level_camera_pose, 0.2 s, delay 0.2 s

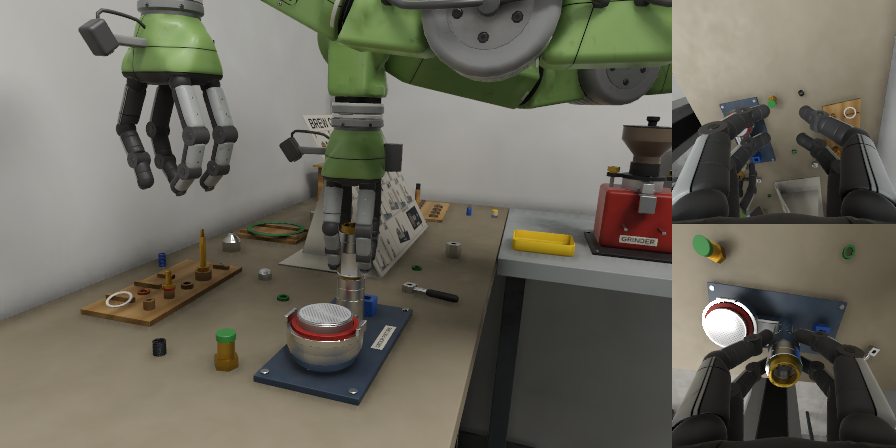R 25 177 609, 0 100 0, 19 0 98, 22, tips 18 -19 147, 18 19 147, -18 20 147, -18 -19 147. L -156 76 521, 0 100 0, -84 0 54, 32, tips 18 24 146, 18 -24 147, -18 -24 146, -18 24 147. Base. Camera 287, 1 22 97, 100 -3 0
R506544402500600500519500598022t500500500i500500500m500500500r500500500 L461519380500600500416500554032t500500500i500500500m500500500r500500500 B500500500

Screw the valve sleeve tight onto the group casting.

R506544402500600500519500598015t500502500i500495500m500496500r500505500 Lt500501500i500500501
